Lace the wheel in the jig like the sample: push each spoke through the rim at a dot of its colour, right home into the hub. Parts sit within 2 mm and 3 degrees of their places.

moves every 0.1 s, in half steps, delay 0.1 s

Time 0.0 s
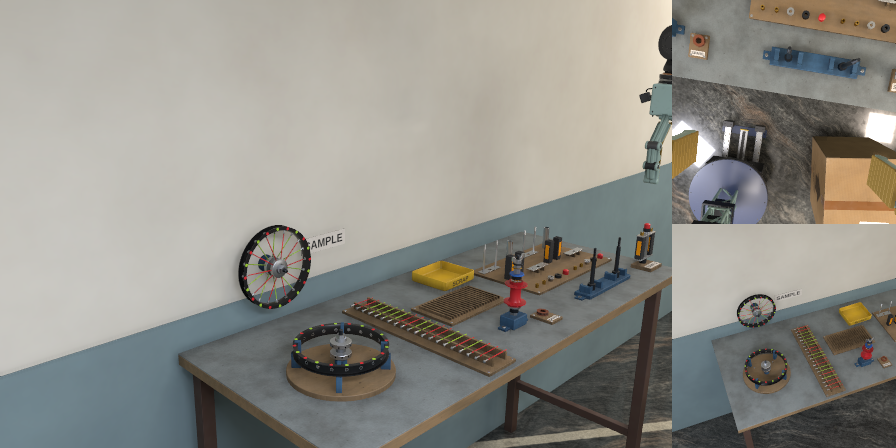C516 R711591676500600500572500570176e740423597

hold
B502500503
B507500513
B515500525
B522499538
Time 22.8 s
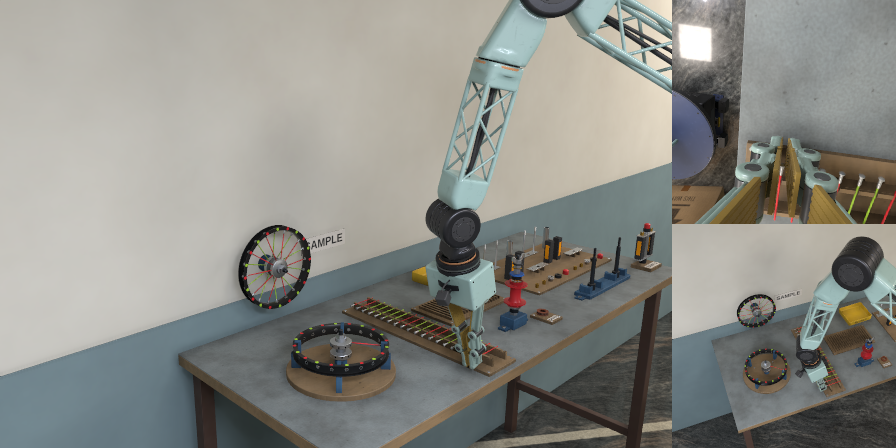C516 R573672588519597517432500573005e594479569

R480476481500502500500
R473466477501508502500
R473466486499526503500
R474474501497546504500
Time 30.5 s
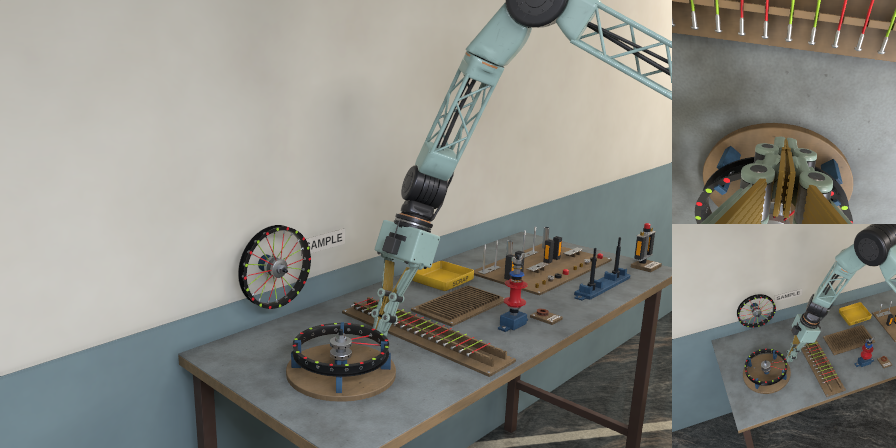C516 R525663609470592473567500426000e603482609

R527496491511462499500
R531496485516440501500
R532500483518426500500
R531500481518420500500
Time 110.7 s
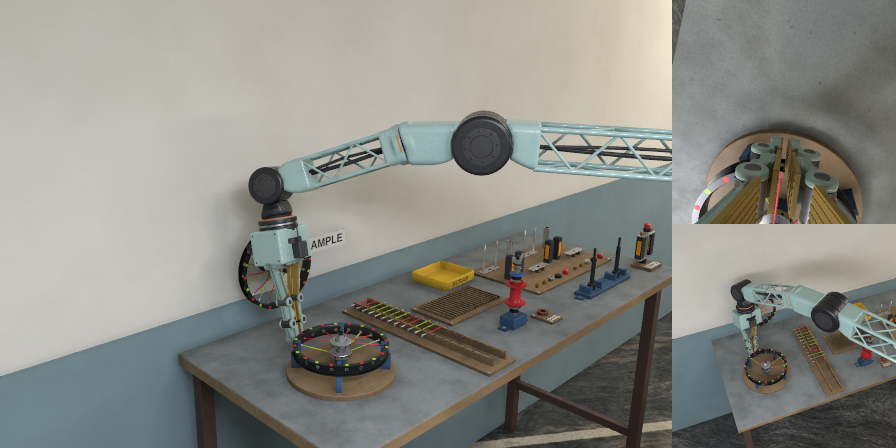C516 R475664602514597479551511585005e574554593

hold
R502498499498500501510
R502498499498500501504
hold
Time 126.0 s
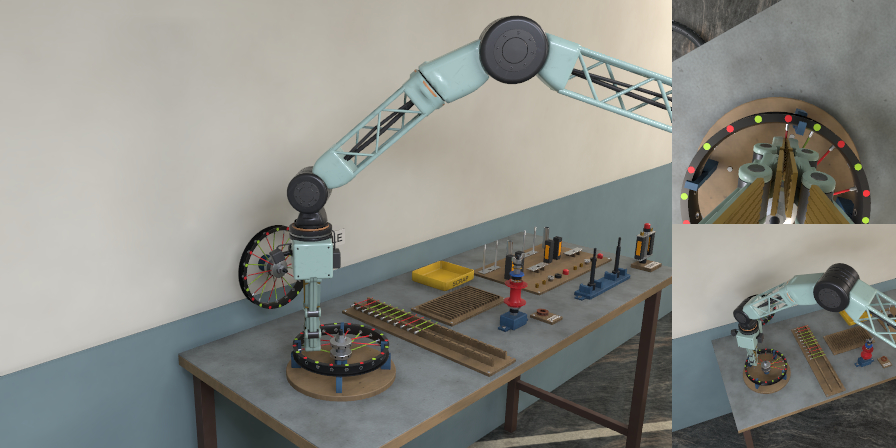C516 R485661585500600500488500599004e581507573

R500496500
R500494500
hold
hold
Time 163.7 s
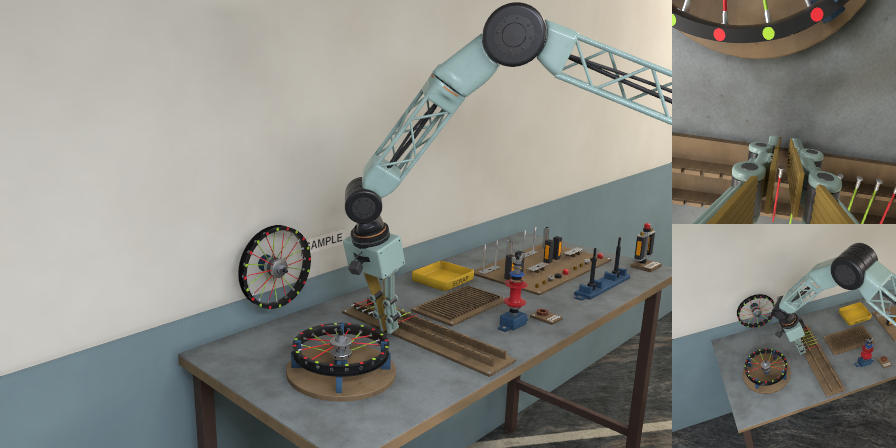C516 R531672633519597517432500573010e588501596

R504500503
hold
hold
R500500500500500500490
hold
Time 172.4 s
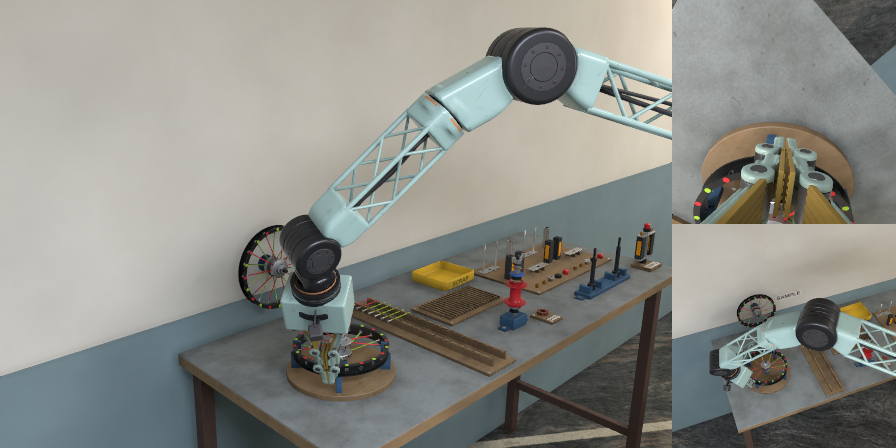C516 R495664556508591540402500520000e579513535

R524464499500502500500
R552450528500506500510
R573440569502514499500
R583440602501522497500
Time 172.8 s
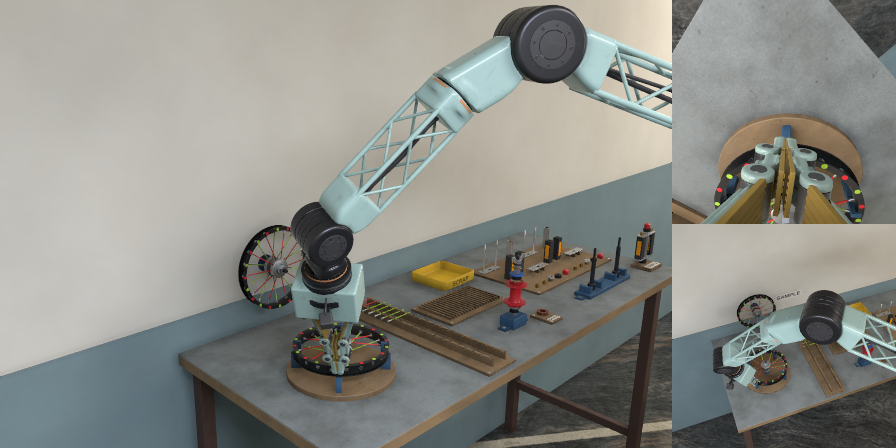C516 R502657558508591540402499522000e582504535

R574462617500526496500
R567476630502530495500
R555488640502530495500
R545502643502530495500
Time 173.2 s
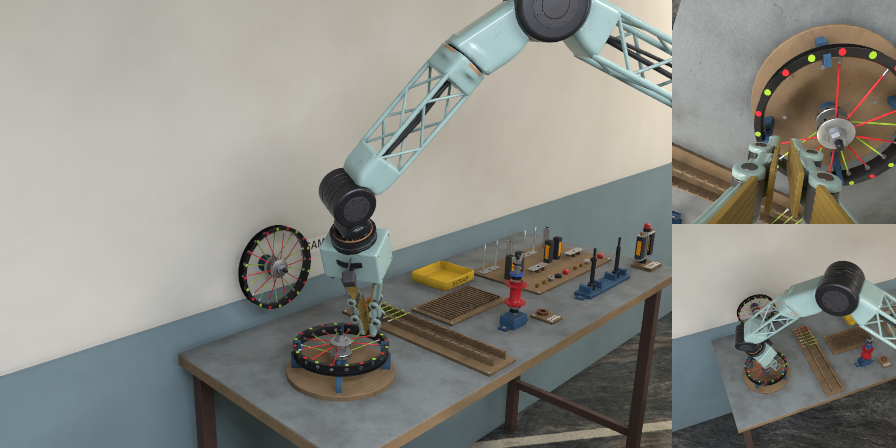C516 R518649584515591537408499540010e588489551

R535516645503530496500
R528530640505530496500
R517546627505530497500
R509556611505528497500
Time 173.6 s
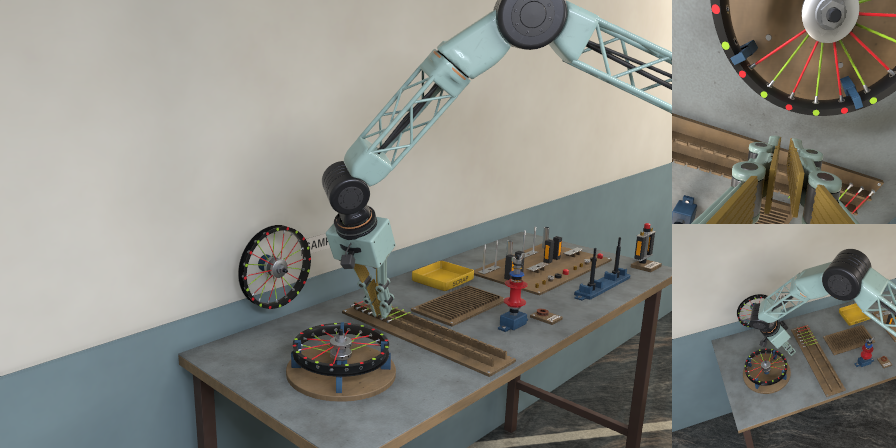C516 R525653614526591533420501559010e587492572

R503558589504524498500
R498556570504520500500
R497544548505512502500
R497530530
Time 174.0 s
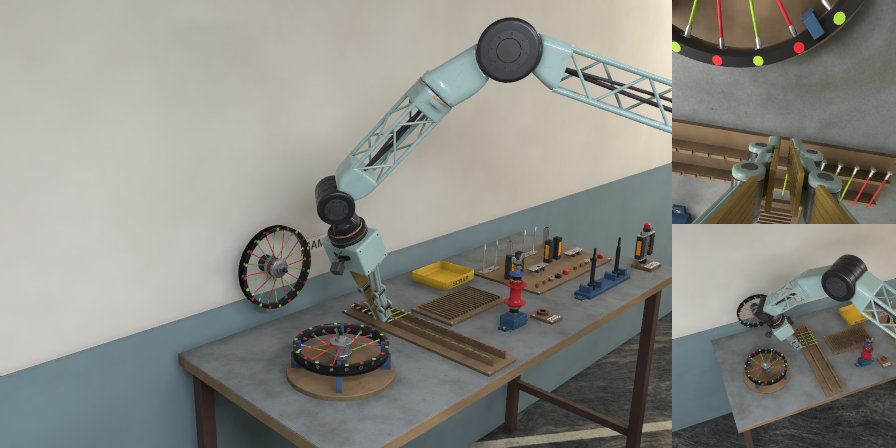C516 R525665633533590529432502573010e583508588

R498514514
hold
hold
hold
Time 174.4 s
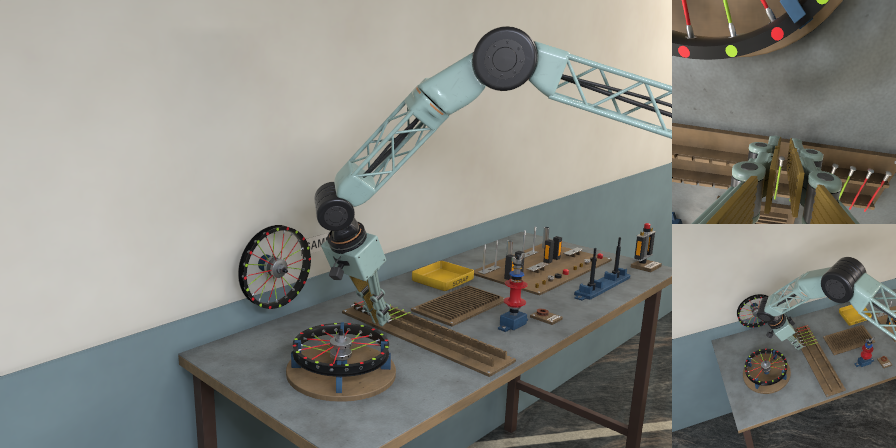C516 R525668635532590530432500573010e582512590

R501510502
R504520503500502500500
R504524505
R506518504
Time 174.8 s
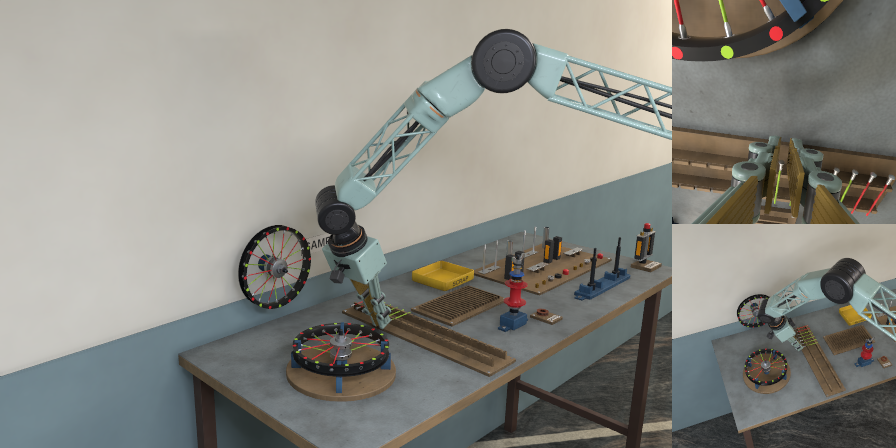C516 R525671636532590530432500574010e582513590

R507510505
R508504507
hold
R501500502
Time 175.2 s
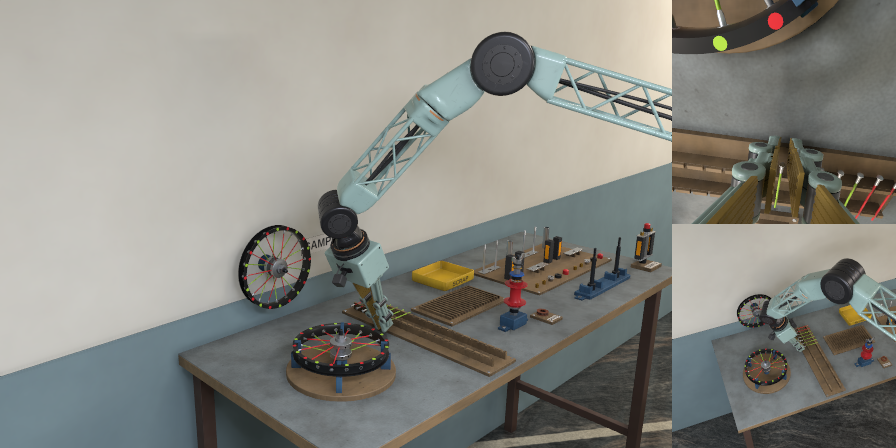C516 R527673637532590530432500574010e582514592

hold
R501500502500500500490
hold
R500500500
hold
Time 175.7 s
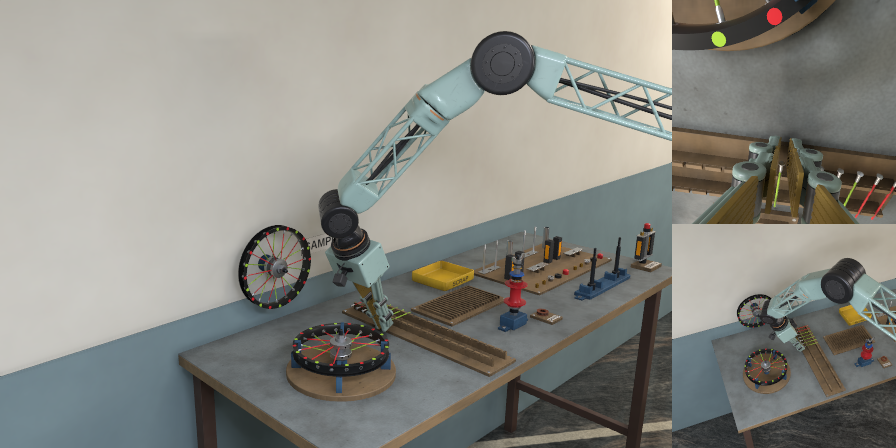C516 R527673637532590530432500574006e582514592

hold
hold
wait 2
R495498494
R488492488
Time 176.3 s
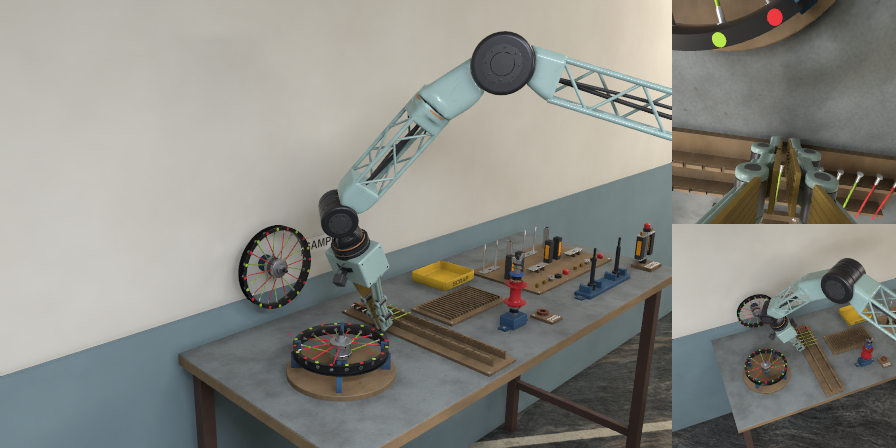C516 R527673637532590530432500574005e582514592

R479478479501500502500
R467464474503500505500
R440456467502504514500
R410458461503508525500
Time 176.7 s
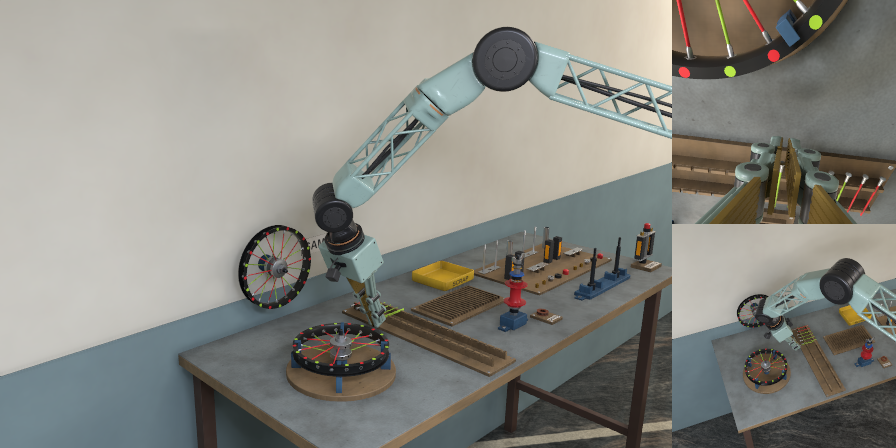C516 R521667632529591531432497574005e582512588

R386462457502512532500
R375466454501512535500
R372474446498512532500
R371480440496512529500
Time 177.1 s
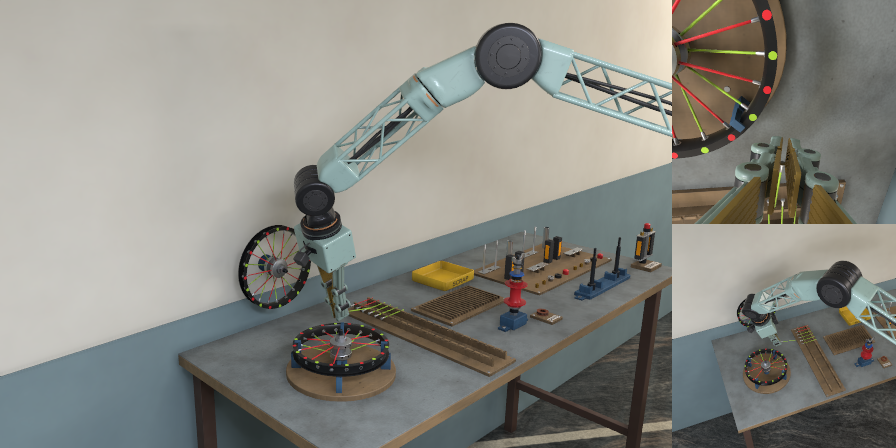C516 R497659623513594530442483580005e581510582

R373484435494512525500
R377490429492510524500
R382492421490510525500
R389494413490510525500
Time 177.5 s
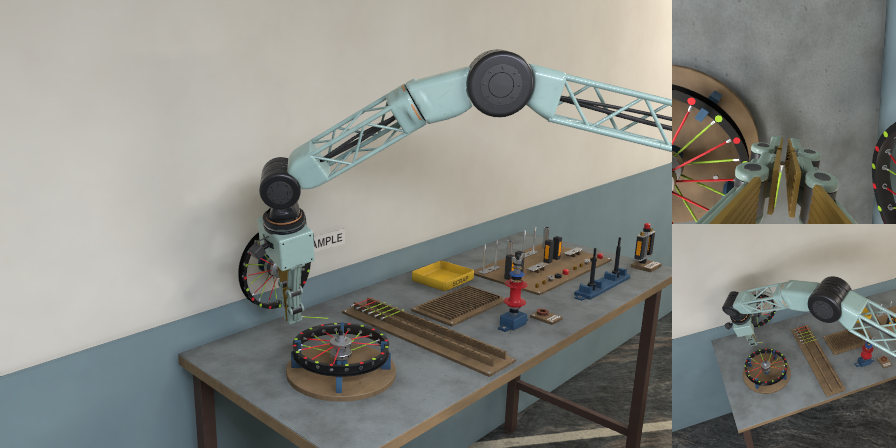C516 R470655608502597525453479586005e576523575

R403494405490508525500
R420494399489508523500
R450494396489506519500
R478496395490502511500
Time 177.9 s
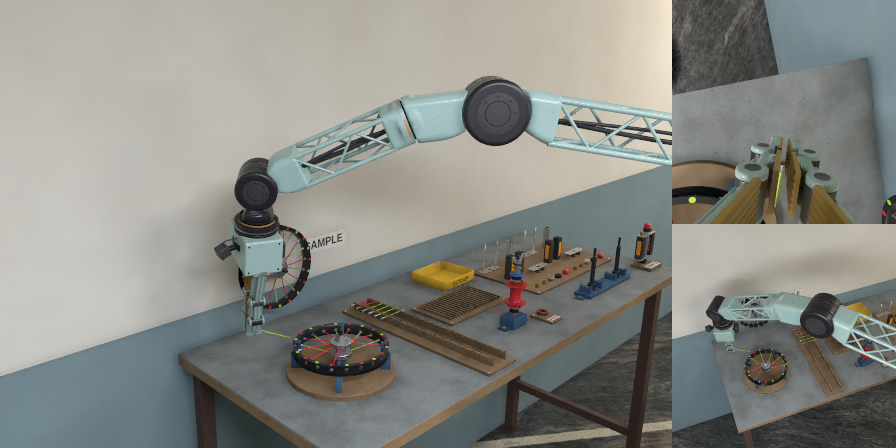C516 R451654587490598518463479590005e572535566

R506494406492500502500
R524494422493500490500
R529498446493500481500
R526500467494500478500
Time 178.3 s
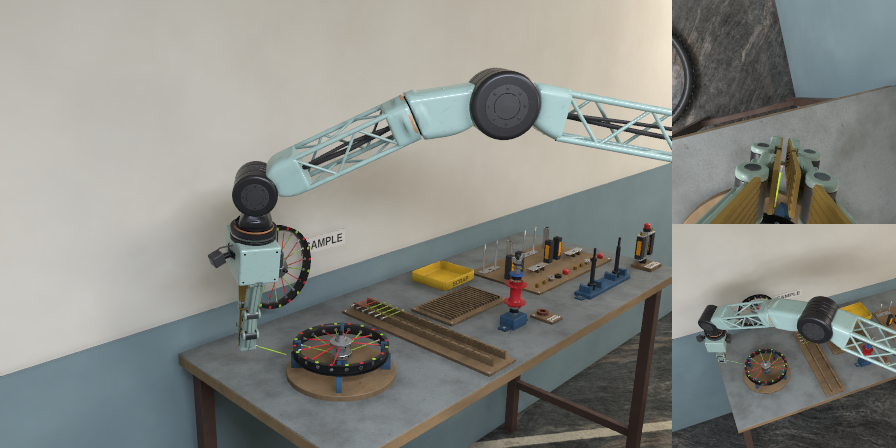C516 R453652568490598514463483591005e573530556

R517502485
hold
hold
R500504500499500498500
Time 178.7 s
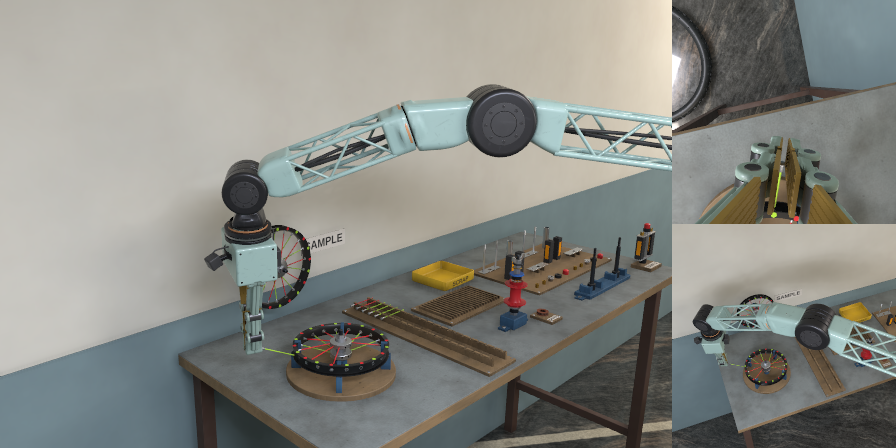C516 R456652565498599512462488592005e571538555

hold
hold
R503500501
R504502503500502500500
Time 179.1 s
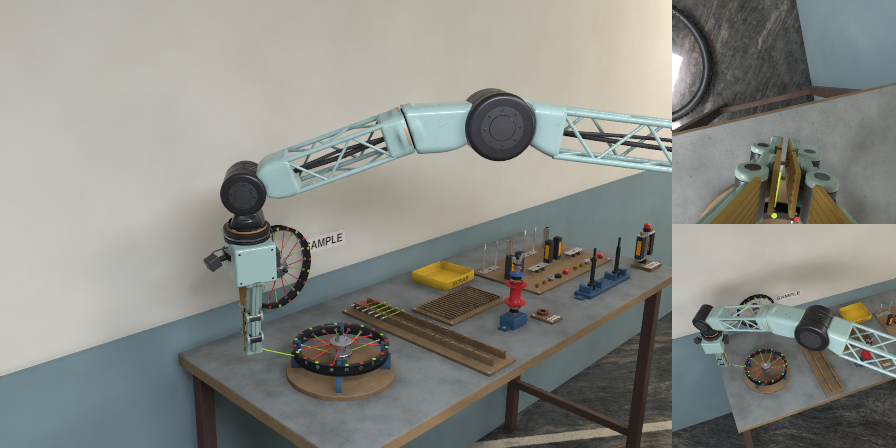C516 R456653565499599512462488592005e571539555

R507504505501502497500
R510510506502500495500
R517516507505500491500
R522520509506500488500
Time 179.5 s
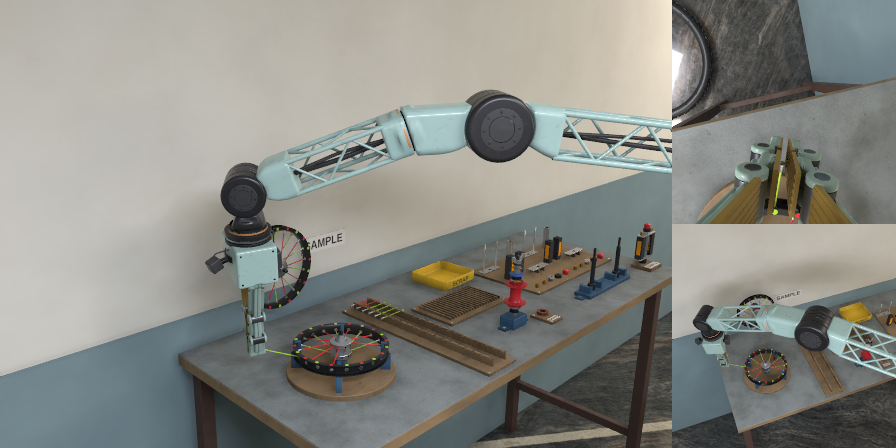C516 R457654566501599513462489592005e571540555

R528522513506500486500
R535526517508500485500
R536524516508500485500
R536520516508500485500
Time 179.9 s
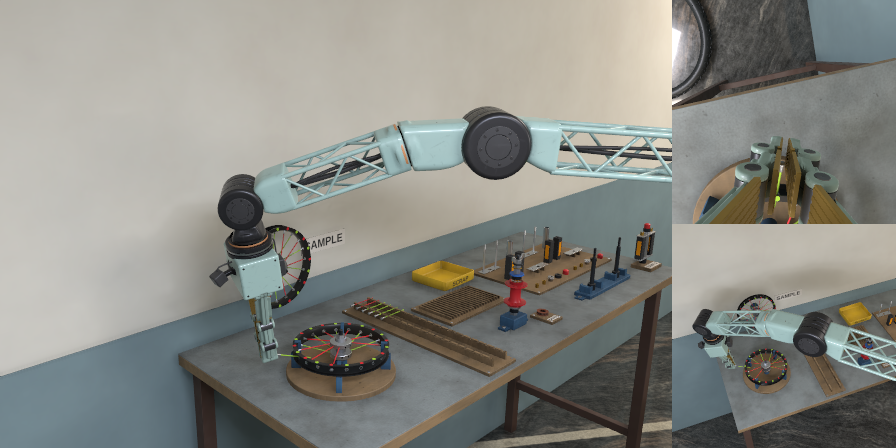C516 R464659569510598517461488591005e570548555

R532518516506500486500
R528512513506500486500
R522508509504500489500
R516506506503502492500
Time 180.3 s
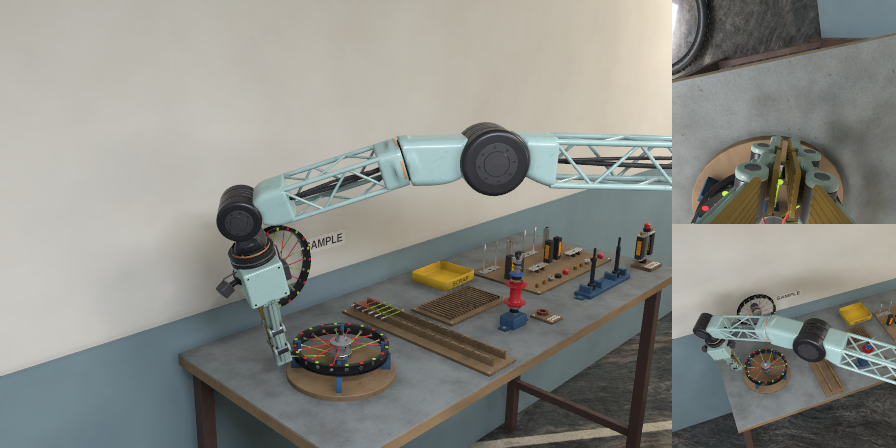C516 R470662572519596521459488591005e569555554

R513502505
R511506504501500497500
R508502503
R505500502
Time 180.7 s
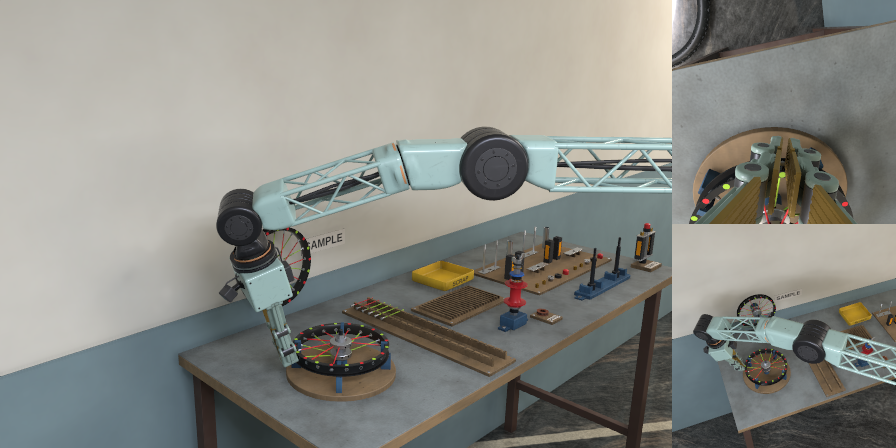C516 R473663573522595522460488591005e569557554

hold
hold
R501500502502500499510
R501500502502500499504
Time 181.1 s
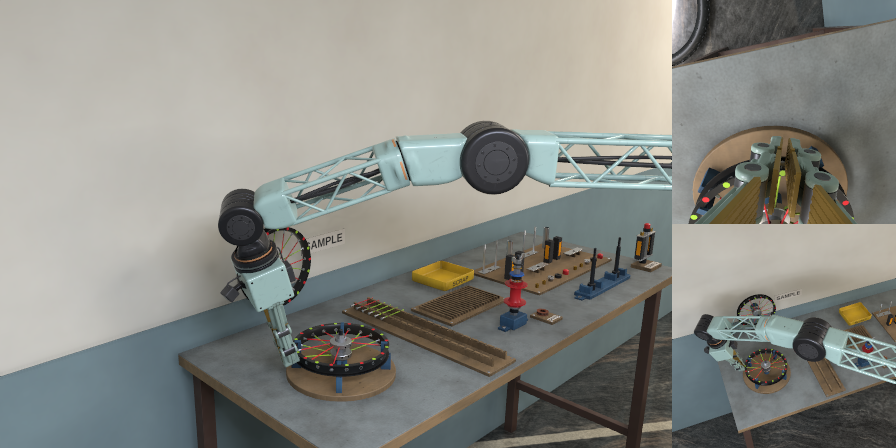C516 R473663573522595522460488591005e569554555

hold
hold
R500498500
R492498497
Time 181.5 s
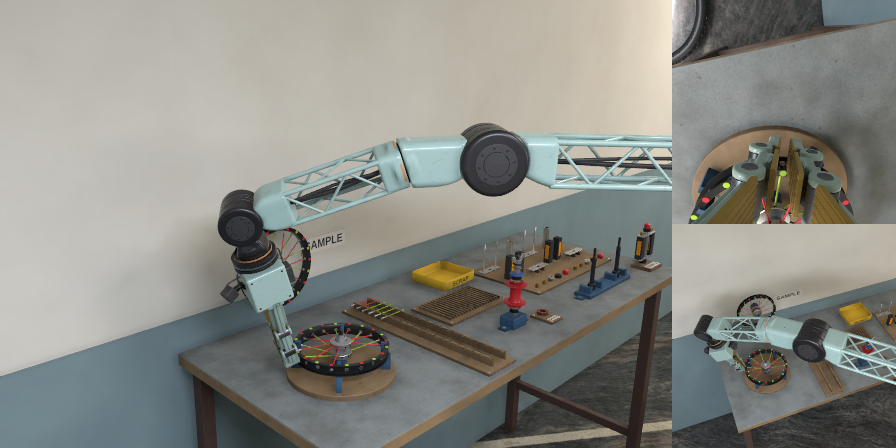C516 R473663573522595523460488591010e569555554

R487496495
R491500495
R499502498500500500500
hold
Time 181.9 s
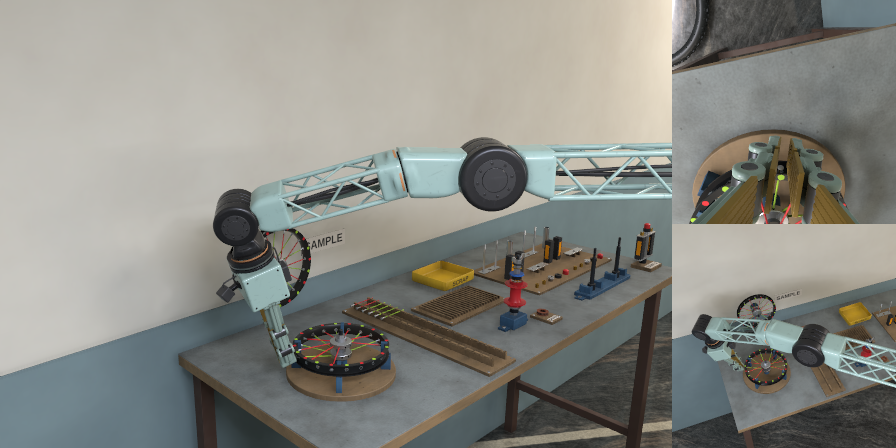C516 R471663573522595523460488591010e569562554

hold
hold
R499500498500500500490
hold
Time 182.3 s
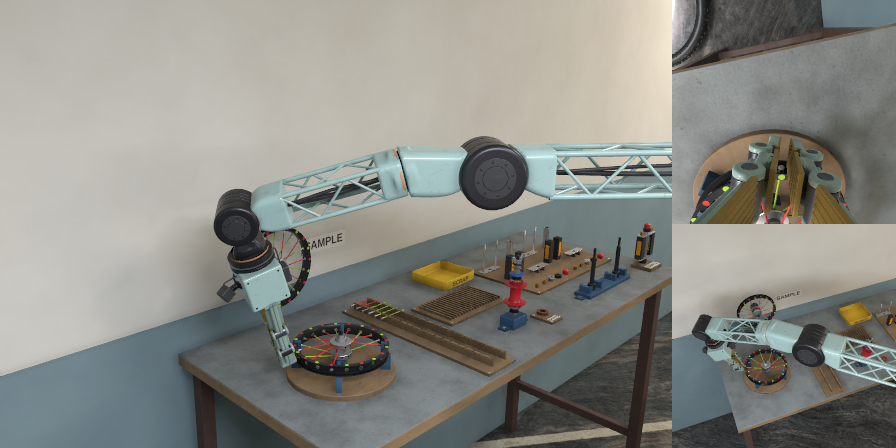C516 R471663572522595523460488591010e569562554

R500500500
hold
hold
R506502504
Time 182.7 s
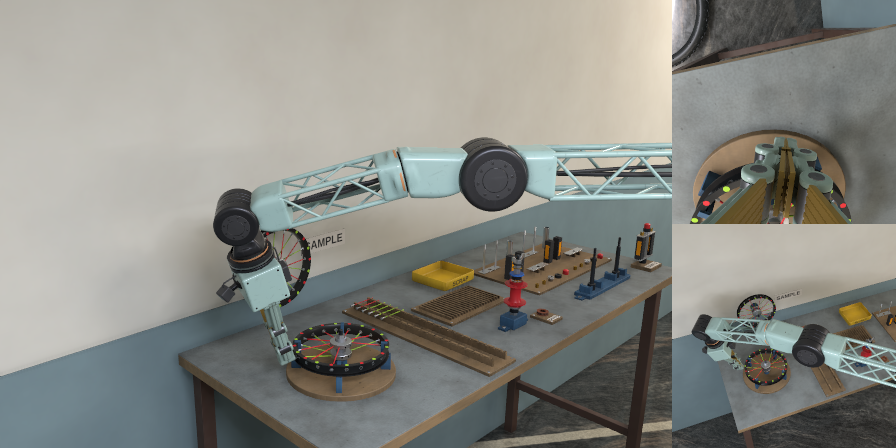C516 R471663572522595523460488591000e569562554

R512502506
R509500505
R505500502
hold
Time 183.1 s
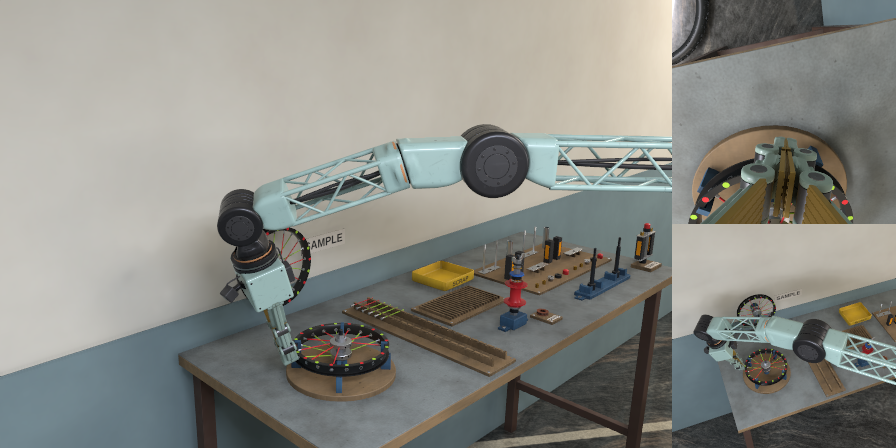C516 R473663573522595523460488591000e569556554

hold
R491490495
R485482496
R491470518
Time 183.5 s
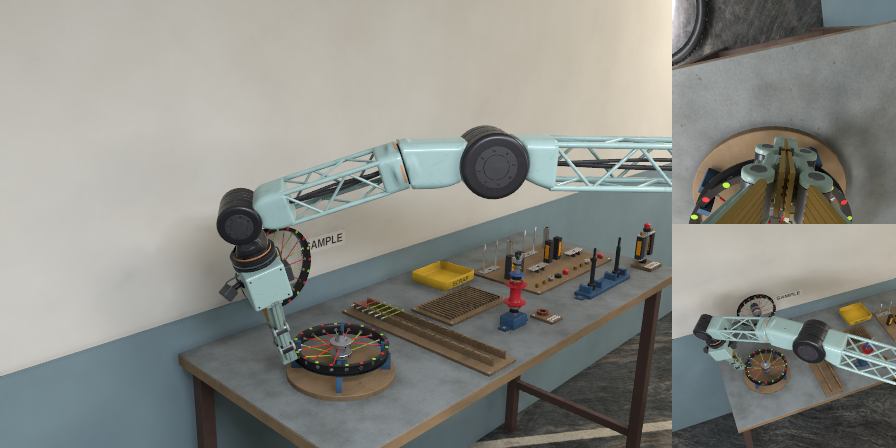C516 R472662573522595522460488591000e569557554

R507460548502498499510
R530450576503494496500
R550454594503490492500
R567462607504490489500
